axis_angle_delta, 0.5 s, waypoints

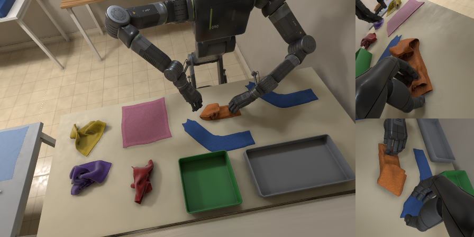R 395 -232 136, -7 -10 -99, 66 74 -12, 41, tips 15 19 124, 21 75 125, 4 75 125, -13 75 122, -28 78 109. L 403 23 16, 1 -6 -100, -2 100 -6, 40, tips 15 -19 124, 21 -74 125, 4 -75 125, -13 -72 121, -28 -74 109. Base. Camera 920 -311 910, -50 -1 -87, 15 98 -10

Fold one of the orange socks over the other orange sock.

right position: 0.1 0.0 0.0; rotation: -0.35 0.94 0.06 0.1; thumb: 0.0 0.0 0.0; index: 0.0 0.0 0.0; middle: 0.0 0.0 0.0; ring: 0.0 -0.1 0.0; little: 0.0 0.0 0.0
left position: -0.1 -0.7 -0.5; rotation: -0.86 0.50 -0.09 0.6; gripper: 0.0; thumb: 0.3 -3.5 -1.0; index: -0.1 2.2 -0.5; middle: 0.0 1.5 -0.3; ring: 0.0 0.9 0.0; little: 0.0 0.9 0.0
base: 0.0 0.0 0.0
